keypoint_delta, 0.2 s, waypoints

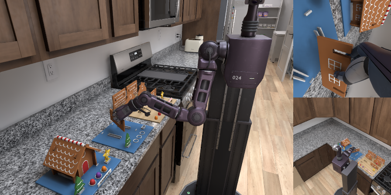R -163 535 929, -52 60 60, -67 15 -73, 2, tips 14 31 104, 18 47 106, 4 45 105, -11 41 102, -24 43 92. Base. Camera 1544, -1 41 91, 100 1 0

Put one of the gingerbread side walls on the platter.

R504499491477508474488507477t499511496i500493497m500498499r500498499l500501500 B500500500
